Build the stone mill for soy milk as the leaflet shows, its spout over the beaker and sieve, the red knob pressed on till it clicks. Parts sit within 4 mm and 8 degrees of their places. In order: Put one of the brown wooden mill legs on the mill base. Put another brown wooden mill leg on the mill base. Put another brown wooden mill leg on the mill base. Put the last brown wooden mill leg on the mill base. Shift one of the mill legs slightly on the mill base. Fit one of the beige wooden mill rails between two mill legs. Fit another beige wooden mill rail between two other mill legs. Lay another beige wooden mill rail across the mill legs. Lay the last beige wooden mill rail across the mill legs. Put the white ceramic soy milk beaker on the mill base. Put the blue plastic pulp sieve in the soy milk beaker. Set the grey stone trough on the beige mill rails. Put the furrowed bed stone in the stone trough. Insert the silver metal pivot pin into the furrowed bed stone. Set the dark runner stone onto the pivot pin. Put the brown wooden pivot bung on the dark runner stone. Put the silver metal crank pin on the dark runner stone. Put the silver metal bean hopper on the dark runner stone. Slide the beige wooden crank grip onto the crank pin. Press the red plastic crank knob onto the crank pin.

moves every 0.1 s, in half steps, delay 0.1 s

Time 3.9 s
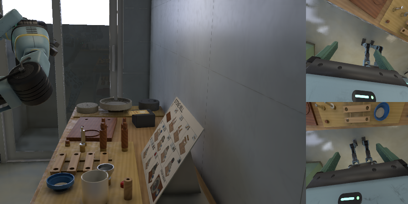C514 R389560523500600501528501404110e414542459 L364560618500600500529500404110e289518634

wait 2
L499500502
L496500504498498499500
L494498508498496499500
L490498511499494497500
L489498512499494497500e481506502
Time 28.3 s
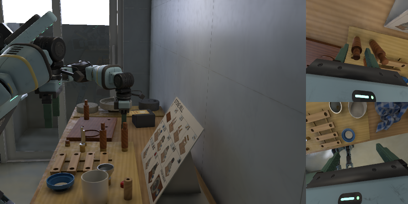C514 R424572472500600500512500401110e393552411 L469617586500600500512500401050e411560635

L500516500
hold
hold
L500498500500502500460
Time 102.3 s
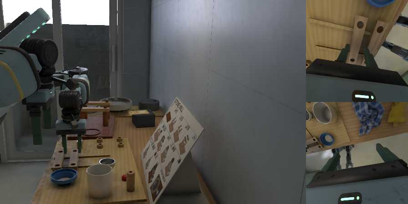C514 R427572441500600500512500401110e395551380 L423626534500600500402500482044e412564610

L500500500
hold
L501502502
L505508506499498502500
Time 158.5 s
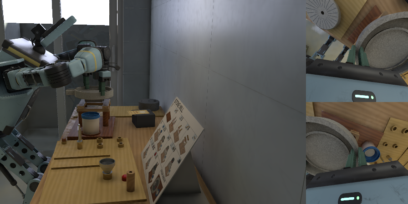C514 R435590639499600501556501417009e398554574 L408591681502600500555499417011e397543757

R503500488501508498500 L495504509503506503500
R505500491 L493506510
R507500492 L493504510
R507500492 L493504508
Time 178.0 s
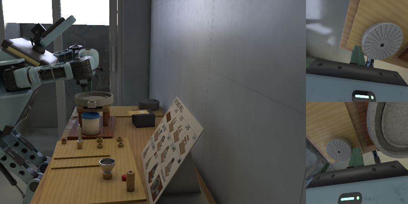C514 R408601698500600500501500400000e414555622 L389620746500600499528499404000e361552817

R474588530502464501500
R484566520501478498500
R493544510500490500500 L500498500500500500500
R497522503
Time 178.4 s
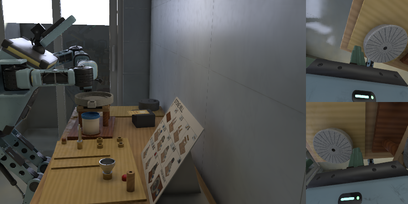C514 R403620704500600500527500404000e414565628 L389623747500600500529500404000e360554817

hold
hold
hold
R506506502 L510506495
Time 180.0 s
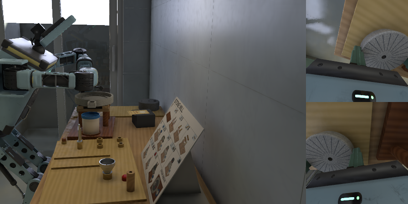C514 R404630706501600498527498404000e414571631 L393631745500600502529502404000e367557813

hold
R491492522 L506492479
R491482522 L506482479e507484492
R491464522e500476508 L511464478
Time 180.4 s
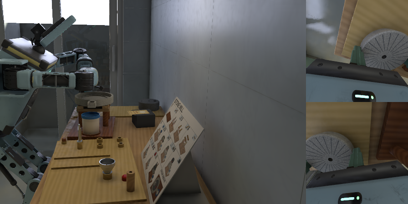C514 R404630706501600497527497404000e414571631 L392631744499600503529503404000e368557813

R491444518 L509446476
R493428508 L512430466
R496418499 L516420459
R500414492 L520414452
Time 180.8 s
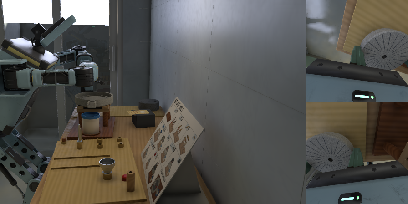C514 R405620704501600497527497404000e414565630 L393621742498600503528503404000e368552812

R501412488 L519412449495500496500e518448468
R501410488 L519410449
R502410486 L519410449
R502412486 L519412449
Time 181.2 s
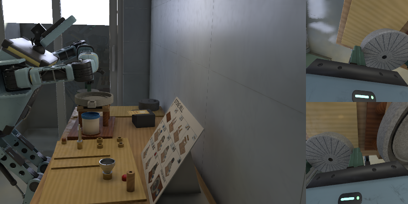C514 R407603697501600497527497404000e414557623 L396604736498600503528503404000e371543806

R502414486 L519414449
R502422486 L517422449e511456462
R502432486506498502500e488454478 L517432449
R500452485e485452473 L517452449495500494500
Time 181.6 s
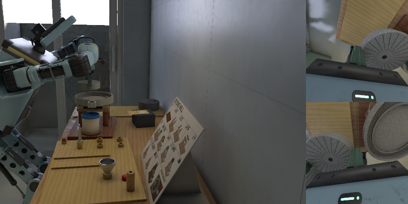C514 R410587690501600497527497404000e412549617 L398588728498600503528503404000e373535800

R502472486e490474472 L518470447
R505486474e494496465 L521484437
R511488464e493502452 L526488424
R515490450 L530490411
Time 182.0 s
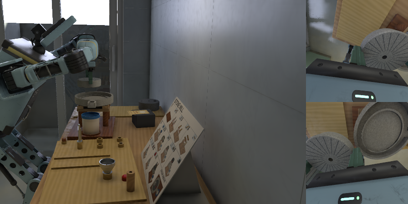C514 R413583682501600497527497404000e410543609 L401585720498600503528504404000e377530792

R518492441 L533490401
R519492437 L532490399
R519490437 L532488397
R519492437e475502436 L532490399e525492414
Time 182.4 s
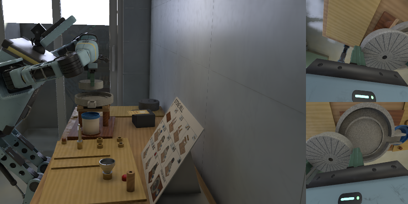C514 R419583665501600497527497404000e407546595 L407585703498600504528504404000e385529777

R520492439e467488436 L532490399e520492412
R519492441e467492442 L531490401e517498413
R516494446e472504452 L530492407e515504419
R511504462 L523502421e511506434
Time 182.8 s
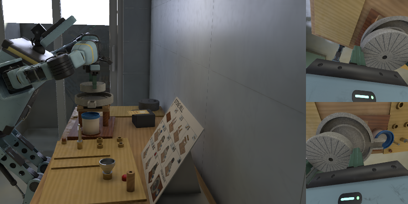C514 R424583648501600498527497404000e400546580 L413585686498600504528504404000e390529759

R506512481 L518510441
R498514499 L510514459
R494510513 L506510473
R492504521
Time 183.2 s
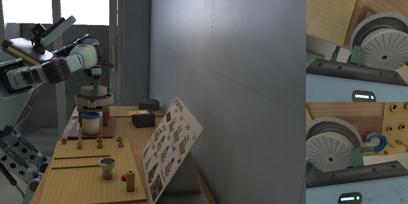C514 R427587641501600497527497404000e397549573 L416589679498600504528504404000e392531750

hold
hold
hold
R489500522510498503500 L503494482495500496500
R489506524512498503500 L503498484497500497500
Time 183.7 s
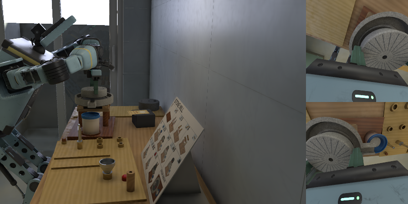C514 R427589641501600497527497404000e397550573 L416590679498600504529504404000e393532750

R491508524 L503502484
R491506524508496502500 L505504485
R491506524 L503504484
R491504522 L503502482
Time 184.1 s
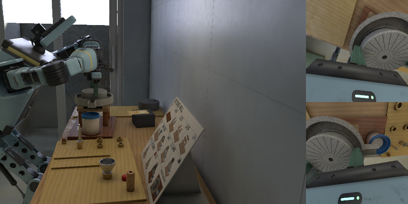C514 R427592641501600500527499404000e397552572 L416593680498600505529506404000e393533749

R492502521 L504500480
R490502520 L504500480
hold
R490498520
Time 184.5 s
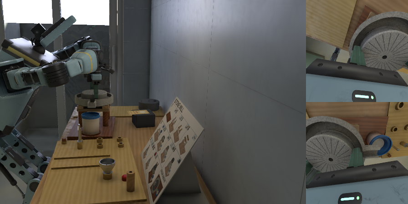C514 R427594641501600500527499404000e397553572 L416594680498600505529505404000e394534750

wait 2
E491500
E467500
E435500
E408500
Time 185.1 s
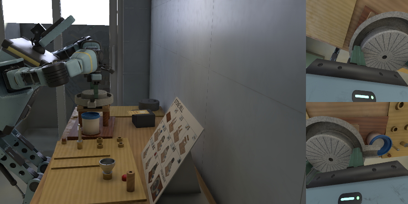C514 R427594641501600500527499404000e397553572 L416594680498600505529505404000e394534750

E398500
E410500
E440500
hold
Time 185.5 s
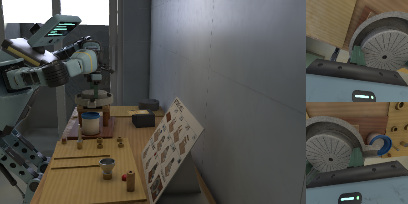C514 R427594641501600500526500404000e397553572 L416594680498600505529505404000e394534750

hold
hold
hold
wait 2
R491498515 L502496485
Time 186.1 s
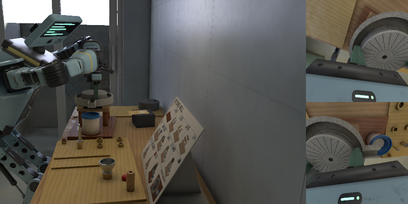C514 R427594641501600500526500404000e397553572 L416594680498600505529505404000e394534750

R494498510 L503496489
R495498505 L501496496
R498498499 L500496500
R499498496 L499494504
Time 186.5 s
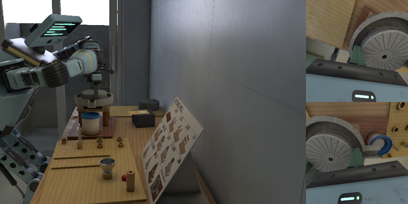C514 R427594641500600501527501404000e397554572 L416594680499600503529503404000e394534751

R500496492502500501500 L498494507
R502488493 L498488507500500500500
R503478495 L500478506
R499472498 L501472504
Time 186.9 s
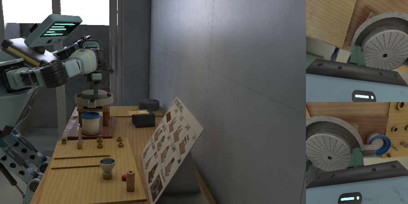C514 R427592640500600503528503404000e396554571 L416592681499600503528503404000e393533752

R499472498 L500472506e491482504
R500468494 L494466518
R499468488500502500500 L489462538500502500500
R493482473500506500500e480488480 L481470563500504500500
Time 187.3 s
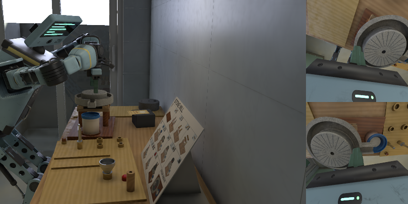C514 R427585639500600503528503404000e395551571 L415585684500600502528503404000e391530754

R490500453498512501500 L475480585500506500500
R484514430498518501500 L471486594500506500500
R481522412498522501528 L472488598500506500500e463496596
R481528404500524500500 L471488596501506502500e458500594
